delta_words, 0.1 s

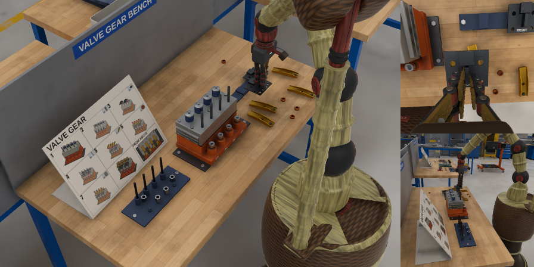R 204 1295 1505, 0 100 1, 60 -1 80, 7. Base. Camera 1451, -2 72 69, 100 2 0

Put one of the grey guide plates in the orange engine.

R left 11 up 32 near 46 tipaway 0 close 7 B500500500
